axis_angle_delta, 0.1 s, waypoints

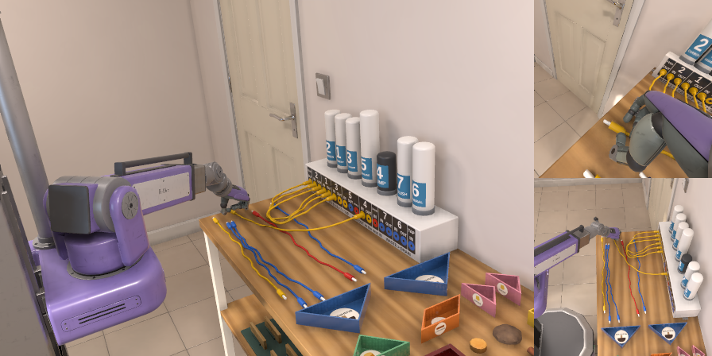R 508 462 11, -8 26 -96, 98 21 -2, 6, tips 17 30 104, 18 66 105, 7 36 87, -8 32 79, -18 32 70. Base. Camera -8 -1036 767, 37 85 -38, 89 -44 -11

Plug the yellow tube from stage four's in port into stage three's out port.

position: 0.1 0.3 -1.6; rotation: 0.26 -0.80 -0.54 1.0; gripper: 0.6; thumb: 0.0 0.0 0.0; index: 0.0 0.0 0.0; middle: 0.0 0.0 -0.1; ring: 0.0 0.0 0.0; little: 0.0 0.0 0.1
base: 0.0 0.0 0.0
